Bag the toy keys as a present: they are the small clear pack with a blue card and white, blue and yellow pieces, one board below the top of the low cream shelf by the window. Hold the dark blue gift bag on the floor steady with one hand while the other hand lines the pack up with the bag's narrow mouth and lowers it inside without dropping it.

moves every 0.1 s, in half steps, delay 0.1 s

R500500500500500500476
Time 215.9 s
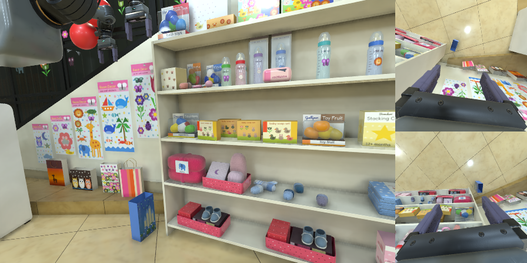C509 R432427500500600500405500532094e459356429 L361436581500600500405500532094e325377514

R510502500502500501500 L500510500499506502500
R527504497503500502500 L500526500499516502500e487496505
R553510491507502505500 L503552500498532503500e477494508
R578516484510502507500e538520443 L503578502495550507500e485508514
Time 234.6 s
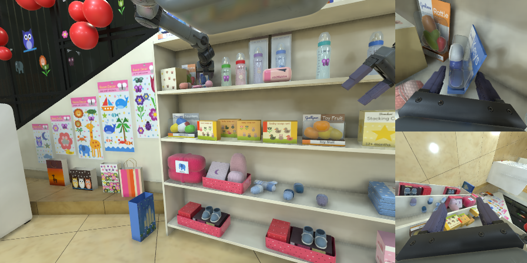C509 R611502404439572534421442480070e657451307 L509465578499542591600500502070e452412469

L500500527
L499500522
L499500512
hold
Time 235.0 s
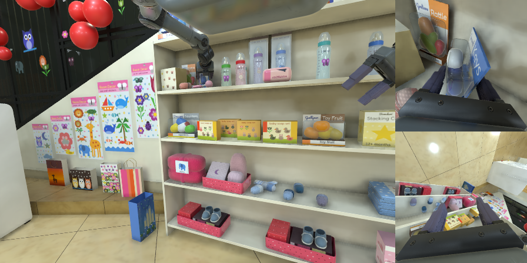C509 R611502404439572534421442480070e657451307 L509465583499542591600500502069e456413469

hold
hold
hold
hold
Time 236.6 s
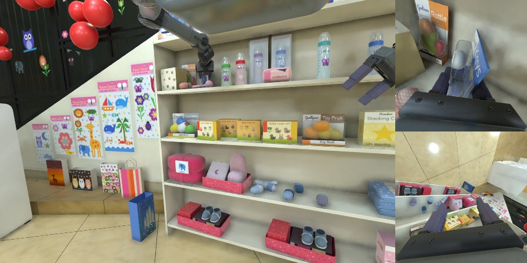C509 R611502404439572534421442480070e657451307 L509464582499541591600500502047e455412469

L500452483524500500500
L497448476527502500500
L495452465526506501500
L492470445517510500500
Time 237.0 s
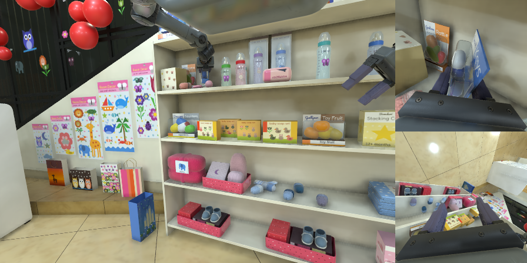C509 R611502404439572534421442480070e657451307 L509454577499526597600500501047e447410467

L488484428508514499500e418500467
L484494415503516500500e406522460
L484500408500518500500e404530452
L484500405500520500500e409528445
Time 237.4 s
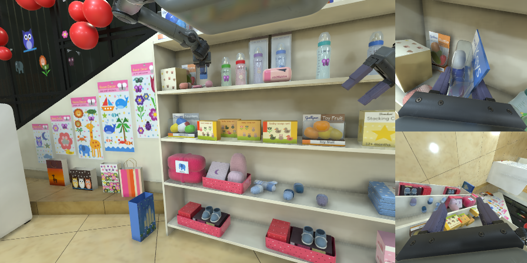C509 R611502404439572534421442480070e657451307 L506450562509518598600500491047e430410460

L484498405500520500500e415526440
L485500406499520502500e420532436
L484502408498522503500e425540432
L481502413494526505500
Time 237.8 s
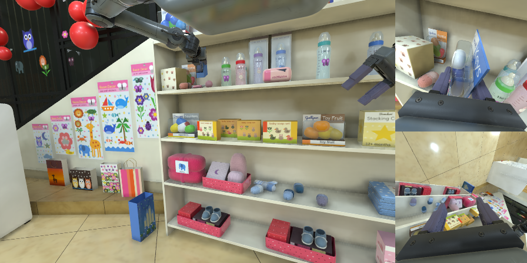C509 R611502404439572534421442480070e657451307 L502450540523519595597500477047e412417447

L479502416491530506500
L476502419489532509500
L473504420487532511500
L473504420487532511500
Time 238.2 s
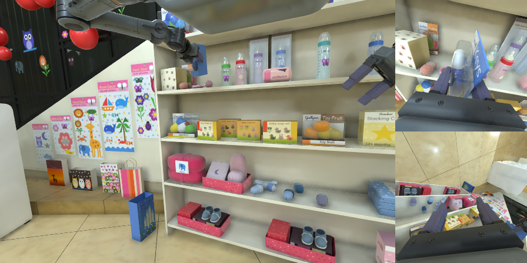C509 R611502404439572534421442480070e657451307 L497450521541527587590502456047e397425429

L475504418486534512500e470544418
L473506417485534511500e477540422
L473506417485534511500e482532428
L470508418486532512500e487526435
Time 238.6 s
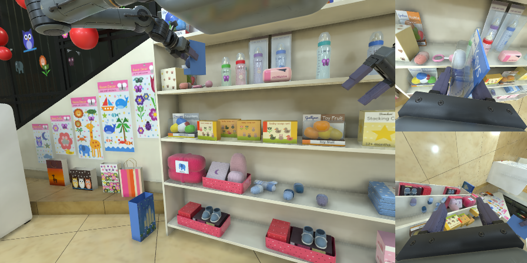C509 R611502404439572534421442480070e657451307 L492451502559539571576504435047e389433410

L470504418486532510500e491520440
L469506419485532511500e495516452
L472504426487530511500e498510464
L479502446490522507500
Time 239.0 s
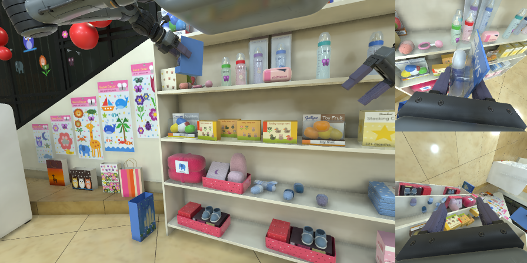C509 R611502404439572533421442480070e657451307 L485452484570551551558502418047e387438397

L487502464492514504500
L493500483496508502500
L496500495
hold
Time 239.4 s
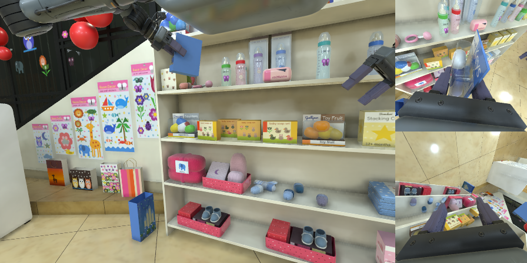C509 R611502404439572534421442480070e657451307 L482453475573556540547500412047e387439393

hold
hold
B501503501
B502508502
B504514504
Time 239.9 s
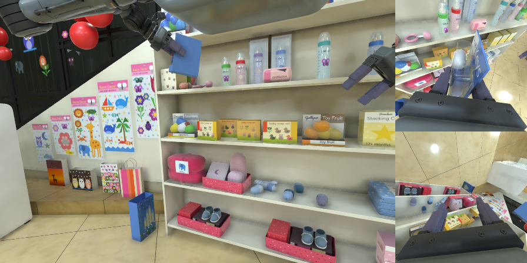C509 R611502405439572533421442480070e657451308 L481453476573556539548500412047e387439393

B505520506
B506525507
B508530508
B509535510
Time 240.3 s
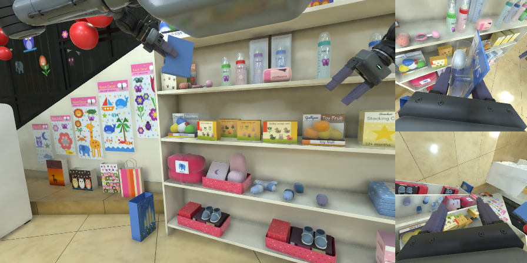C509 R602502413438572532421442478070e651451315 L472453481572556541549500413047e379439397

B510540511
B511544512
B513548514
B514552515
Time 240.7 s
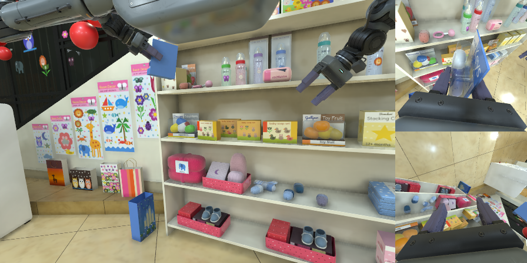C509 R585502428437572530422442475070e638451332 L452453492571556543552500415047e364439404

B514556516
B515559517
B515562518
B516564518
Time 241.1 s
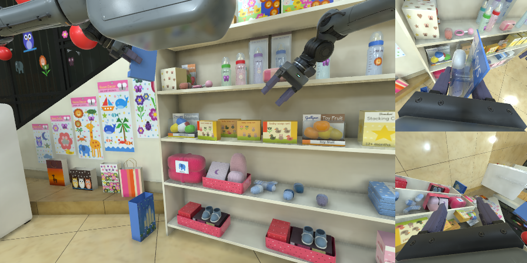C509 R561502449436572527424442471070e620451354 L425453506568556547557500418047e342439412

B517566518
B517567519
B517568520
B517570520
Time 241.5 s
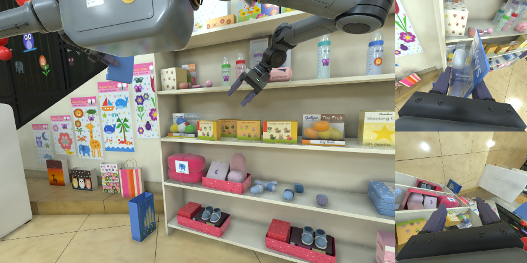C509 R531502471434572523425442467070e596451380 L393453520566556551561500421047e316439422

B517570520
B517569520
B517568519
B517567519
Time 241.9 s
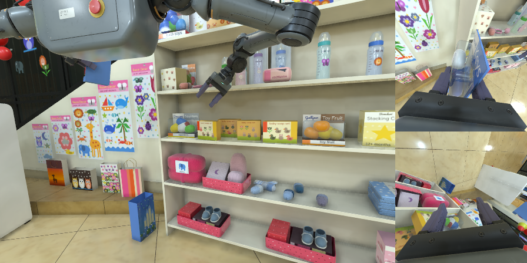C509 R499502492433572519428442462070e569451405 L357453532562556555566500425047e287439429

B517566519
B516564518
B515561517
B515558516
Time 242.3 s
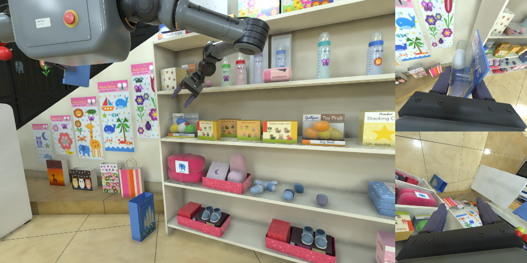C509 R468502510432572515430442458070e542451428 L324453542559556558570500429047e259439435

B514554515
B513551515
B512547514
B511543512
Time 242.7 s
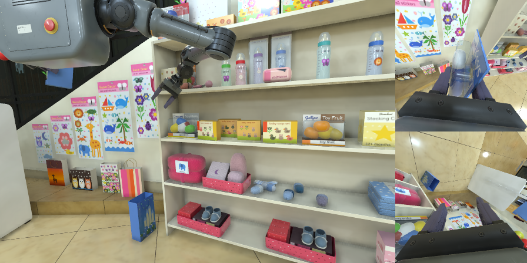C509 R441502524431572512432442455070e519451445 L296453548556556561574500432047e236439439

B510538511
B508533509
B507528508
B505523507
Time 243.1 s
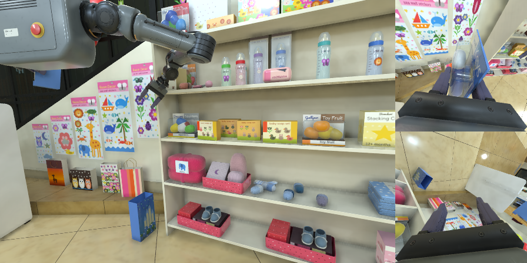C509 R423502532431572509433442453070e502451457 L277453552554556563576500435047e219439441

B504518505
B503513503
B502507502
hold
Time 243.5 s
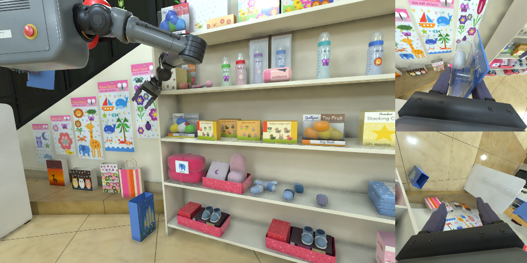C509 R414502535431572508434442452070e494451462 L268453553553556564577500436047e211439441

hold
hold
R500502500 L500502500
R499508502e500508500 L500508500e500508500
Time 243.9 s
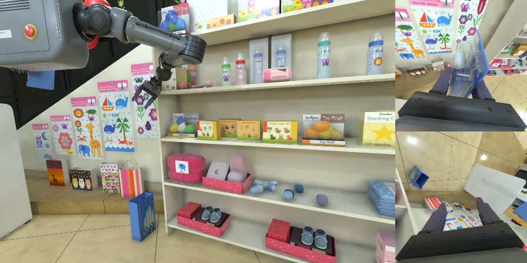C509 R415502535431572508434442452070e493451462 L269453553553556564577500436047e211439441

R500516500e500518500 L500514500e500518500
R500522500e500524500 L500520500e500524500
R500526500e500528500 L500526500e500528500
R500532500e500534500 L500532500e500534500
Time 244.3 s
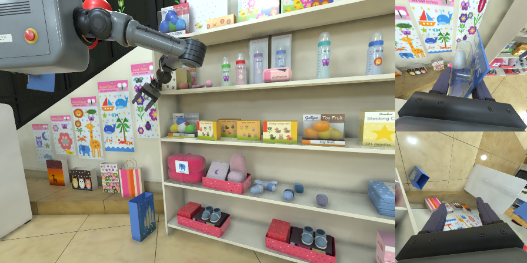C509 R415506535431572508434442452070e493454462 L269457553553556564577500436047e211442441

R498538499e500538500 L498538499e500540500
R498544499e500542500 L498544499e501542498
R500550500e500544500 L500548500e501542498
R502552501e497546500 L500550500e501544498
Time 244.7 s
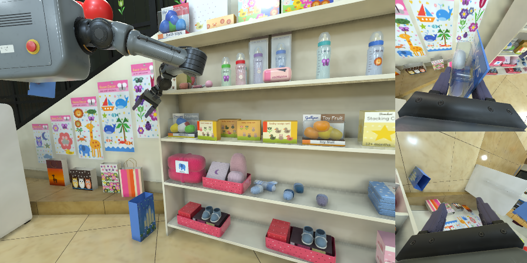C509 R415515535431572508434442452070e493463462 L268466553553556564577500436047e211451441

R502544501e499542502 L500544500e501540498
R499540502e500540500 L499540502e500538500
R499540502e500540500 L500540500e500540500
R500536500e500538500 L500536500e500540500
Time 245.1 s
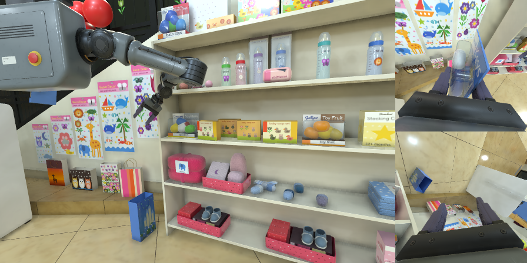C509 R414526535431572508434442452070e493472462 L269477553553556564577500436047e211460441

R500538500e500538500 L500536500e500538500
R500538500e500538500 L500536500e499538502
R500540500e500540500 L498538499e500540500
R500542500e500542500 L500542500e500542500
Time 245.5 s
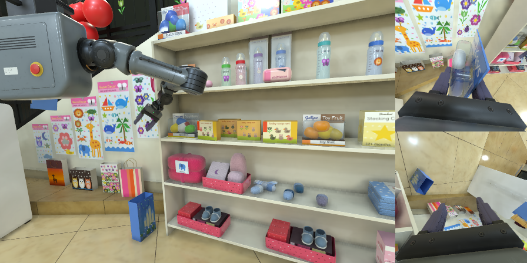C509 R415534535431572508434442452070e493481462 L269485553553556564577500436047e211468441

R500540500e500542500 L500540500e499542502
R500540500e500542500 L500540500e500542500
R500544500e500542500 L499542502e500542500
R500542500e500542500 L500542500e500544500
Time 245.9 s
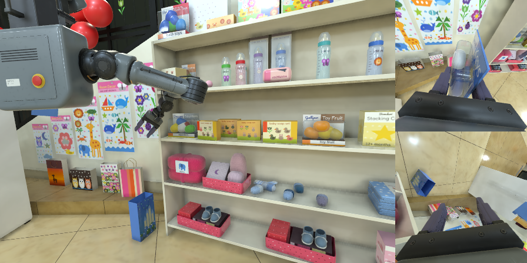C509 R415544535431572508434442452070e493491462 L269495553553556564577500436047e211478441

R500542500e500542500 L500542500e500544500
R500540500e500542500 L500540500e500542500
R500542500e500542500 L498540499e500542500
R499542502e500542500 L498540499e500544500
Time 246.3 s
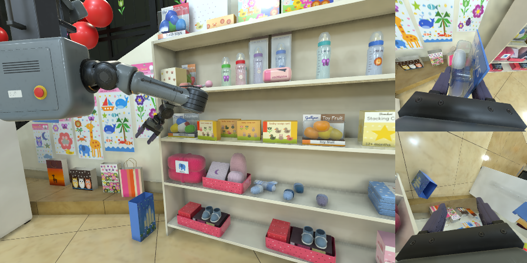C509 R415553535431572508434442452070e493500462 L269504553553556564577500436047e211487441

R500544500e500542500 L500542500e500544500
R500544500e500544500 L500544500e500542500
R500544500e500544500 L500544500e500544500
R500544500e500544500 L500542500e500544500
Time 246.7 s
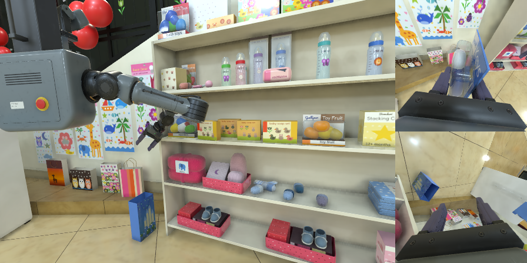C509 R415563535431572508434442452070e493510462 L269514553553556564577500436047e211497441

R500544500e500544500 L500542500e500544500
R500542500e500544500 L500542500e500544500
R500542500e500544500 L500542500e499544502
R500544500e500544500 L500544500e500544500
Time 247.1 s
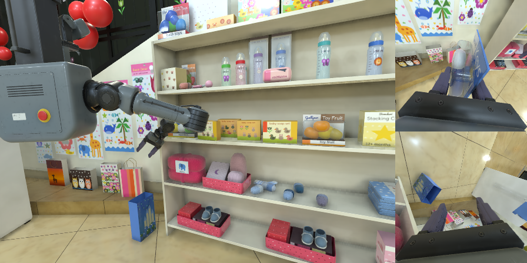C509 R415573535431572508434442452070e493520462 L269524553553556564577500436047e211507441

R499546502e499544502 L500544500e500544500
R499542502e499542502 L500542500e500542500
R500540500e500540500 L499540502e500540500
R500540500e500540500 L499540502e500542500
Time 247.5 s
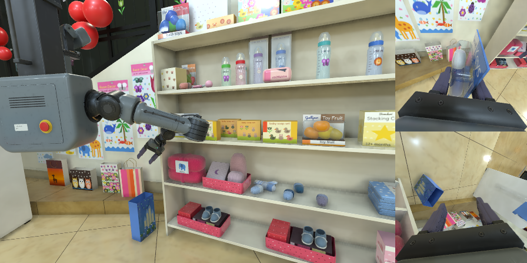C509 R414582535431572508434442452070e493529462 L269534553553556564577500436047e211517441

R500538500e500540500 L500538500e500542500
R500538500e500540500 L500538500e500540500
R500540500e500540500 L500538500e500540500
R500542500e500540500 L498540499e500540500
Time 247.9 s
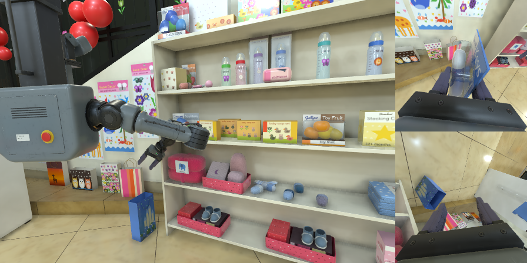C509 R415591535431572508434442452070e493539462 L269542553553556564577500436047e211526441

R500538500e500540500 L498538499e500542500
R500532500e502538501 L500532500e499542504
R500526500e502532501 L500524500e498536506
R500520500e500522500 L500518500e499524502
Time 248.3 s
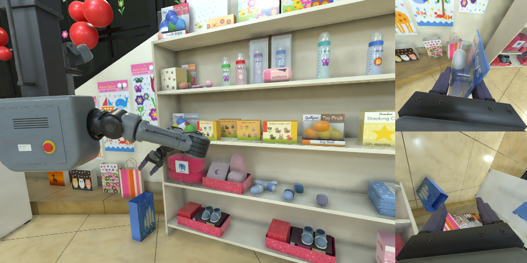C509 R415599535431572508434442452070e493547462 L268550553553556564577500436047e211535441

R500514500e500514500 L500512500e502514501
L500506500
hold
hold
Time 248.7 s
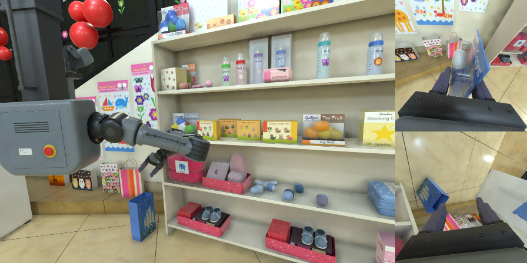C509 R415601535431572508434442452070e493551462 L268552553553556564577500436047e211539441

hold
R500504500 L500502500
R500510500e500510500 L500510500e500508500
R500520500e500522500 L500520500e500522500
R500532500e500534500 L500532500e499534502
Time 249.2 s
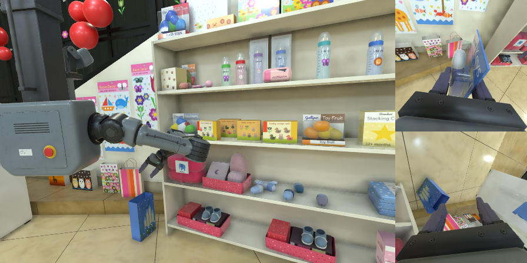C509 R415603535431572508434442452070e493552462 L269554553553556564577500436047e211539441

R499542502e500542500 L500542500e500542500
R499552502e499546502 L500550500e502544497
R500550500e498544499 L500550500e501542496
R500548500e498544499 L500546500e501542498
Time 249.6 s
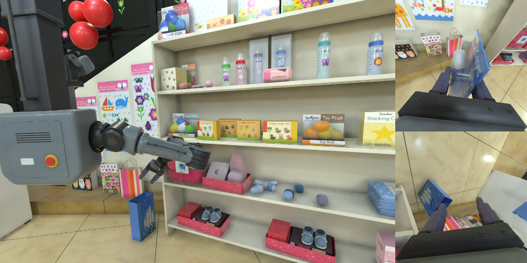C509 R415613535431572508434442452070e493560462 L269564553553556564577500436047e211548441

R500540500e500540500 L500538500e500540500
R500540500e500540500 L499540502e500540500
R500540500e500540500 L499540502e500540500
R500540500e500540500 L498538499e500540500
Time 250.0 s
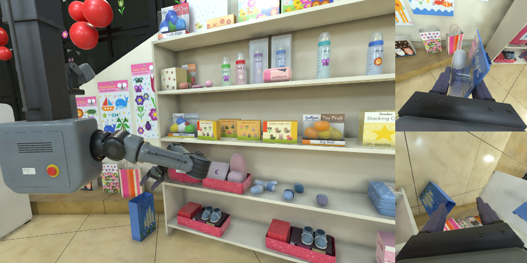C509 R415623535431572508434442452070e493570462 L269574553553556564577500436047e211557441

R500540500e500540500 L498540499e500540500
R500540500e500540500 L500540500e500540500
R500538500e500540500 L500538500e500540500
R499538502e500540500 L500536500e499542502
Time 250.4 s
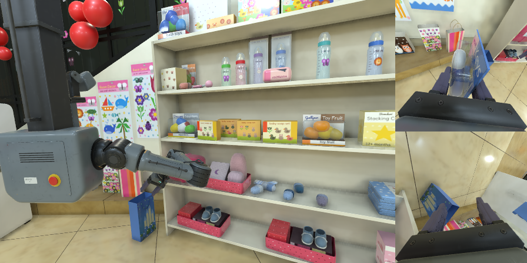C509 R415632535431572508434442452070e493579462 L268583553553556564577500436047e211566441

R500534500e502538501 L500532500e499542504
R500522500e502528501 L500522500e499534504
hold
hold
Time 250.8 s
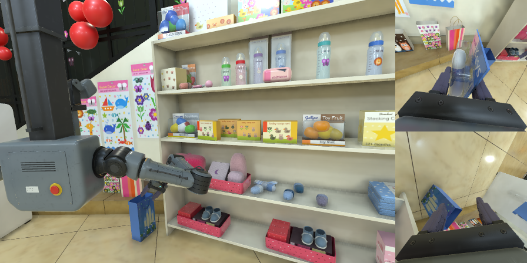C509 R415638535431572508434442452070e493587462 L268589553553556564577500436047e211575441

hold
hold
hold
R493494500501496498500 L510504503500502500500
R484484498504492498500 L523510506500504500500
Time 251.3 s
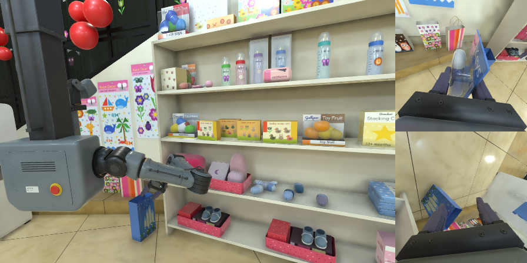C509 R415638535431572508434442452070e493587462 L269589553553556564577500436047e211575441

R468470500508484496500 L536516511500508500500
R457458499511478495500e495498545 L554524514500512500500
R445446498513474495500e496484558 L569530517499514502500
R441438497515470493500e491480572 L579534519499516502500
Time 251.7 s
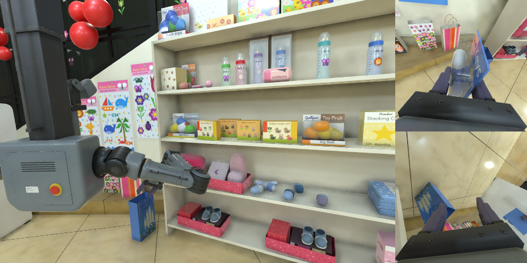C509 R408631535432573504439447441070e492588469 L277593555557556560573500431047e209573447

R437436495516468492500e483478583 L584536520502518501500
R437436495516466492500e479468588 L583538522502518501500
R436436497515466493500e475458590 L582538519499518502500
R437436499515468493500e469452588 L584536520499518502500
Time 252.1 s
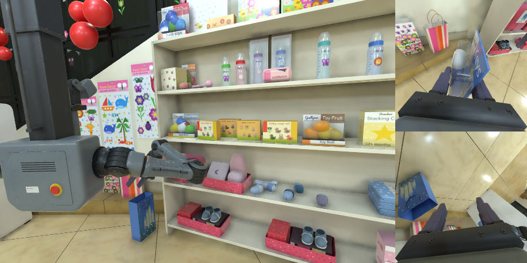C509 R394618533437578497452459422070e489582486 L295601560563557552563501422047e206566464

R440442504515468493500e462444588 L584536520499516502500
R444450517515468493500e457442582 L584538520499516502500
R449464535515468493500e450440577 L584538520500518500500
R453476550516466492500e444434573 L584536520500518500500
